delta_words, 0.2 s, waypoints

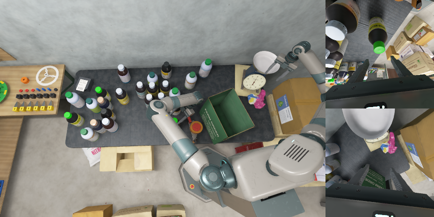R 774 1123 633, -11 98 -13, 76 0 -65, 80. L 70 1271 357, -54 77 -33, 52 0 -85, 82. Base. Camera 2279, -2 95 32, 100 2 0

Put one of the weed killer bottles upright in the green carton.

R right 0 L down 43 near 3 tipaway 0 B500500500
